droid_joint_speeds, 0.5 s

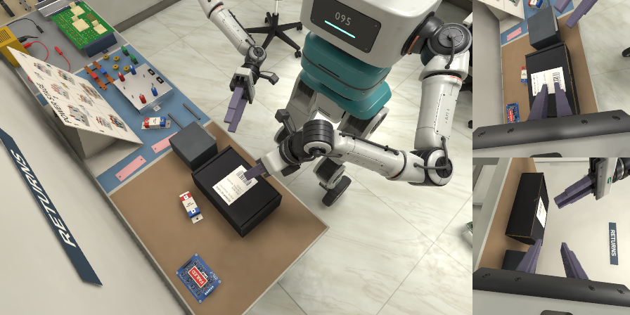R joints 80 54 -121 134 -36 -60 26, 490 -92 144, 88 45 -15, 18 -1 98, 47. L joints 64 32 -51 95 71 -83 -46, 564 74 144, 29 -44 -85, -94 5 -34, 17. Torso joints 380. Base. Camera 835 330 888, -32 -38 -87, -72 69 -4

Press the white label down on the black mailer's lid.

[0.19, 0.52, -0.06, 0.16, -0.08, 0.39, 0.03, 0.53, 0.02, 0.41, 0.25, 0.13, 0.33, -0.18, -0.21, 0.53, 0.001, 0.000, 0.000, 0.000]
